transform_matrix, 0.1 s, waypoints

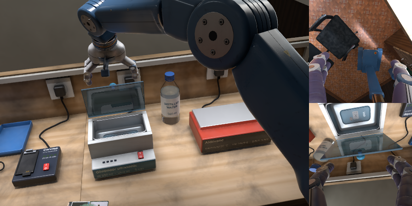R 733 -417 247, 32 -32 -89, 75 66 4, 114, tips 0 -66 145, 12 65 147, -12 64 147. L 547 225 290, 0 0 -100, 0 -100 0, 126, tips 0 75 145, 12 -74 147, -12 -74 147. Camera 202 72 623, 51 -65 -56, -81 -59 -6
right matrix: -0.573 0.753 0.324 0.733 0.681 0.657 -0.323 -0.417 -0.456 0.036 -0.889 0.247; gripper: 0.114; thumb: 0.000 -0.066 0.145; index: 0.012 0.065 0.147; middle: -0.012 0.064 0.147
left matrix: 1.000 0.000 -0.002 0.547 0.000 -1.000 0.000 0.225 -0.002 0.000 -1.000 0.290; gripper: 0.126; thumb: 0.000 0.075 0.145; index: 0.012 -0.074 0.147; middle: -0.012 -0.074 0.147

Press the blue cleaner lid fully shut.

right matrix: -0.571 0.750 0.335 0.742 0.676 0.661 -0.326 -0.426 -0.466 0.041 -0.884 0.237; thumb: 0.000 -0.067 0.145; index: 0.012 0.066 0.146
left matrix: 1.000 0.000 -0.001 0.547 0.000 -1.000 0.000 0.225 -0.001 0.000 -1.000 0.291
